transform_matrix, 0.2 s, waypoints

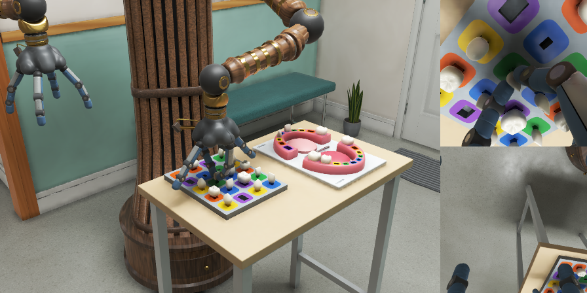R 557 -378 231, 0 0 -100, 0 100 0, 195, tips 0 -110 179, 109 0 179, 0 109 179, -109 0 179. L 710 90 48, 0 0 -100, -84 -54 0, 7, tips 0 13 178, 143 0 161, 0 -13 178, -141 0 162. Base. Camera 1859 -44 689, -89 11 -43, 13 99 -2
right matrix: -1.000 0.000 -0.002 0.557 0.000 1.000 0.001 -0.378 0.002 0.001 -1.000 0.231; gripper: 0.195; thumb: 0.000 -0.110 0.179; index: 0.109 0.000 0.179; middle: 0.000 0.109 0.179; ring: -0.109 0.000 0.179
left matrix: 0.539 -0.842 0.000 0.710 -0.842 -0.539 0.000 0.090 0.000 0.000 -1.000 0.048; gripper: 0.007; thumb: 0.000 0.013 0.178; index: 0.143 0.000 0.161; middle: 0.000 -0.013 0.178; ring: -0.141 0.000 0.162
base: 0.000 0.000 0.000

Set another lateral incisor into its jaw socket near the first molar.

right matrix: -1.000 0.000 -0.002 0.556 0.000 1.000 0.001 -0.378 0.002 0.001 -1.000 0.231
left matrix: 0.524 -0.852 -0.002 0.711 -0.852 -0.524 0.001 0.090 -0.001 0.001 -1.000 0.069; gripper: 0.000; thumb: 0.000 0.003 0.172; index: 0.135 0.000 0.167; middle: 0.000 0.000 0.170; ring: -0.133 0.000 0.168
